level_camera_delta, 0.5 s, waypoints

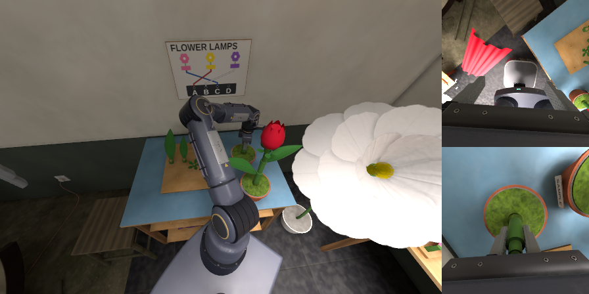R 141 641 581, 0 100 0, -11 0 -99, 27. L -440 267 95, 0 100 0, 57 0 82, 110. Base. Head -55 48. Camera 804, 0 75 66, 100 0 0

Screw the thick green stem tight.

R501501500499492501515 L500500500500500500500 B500500500
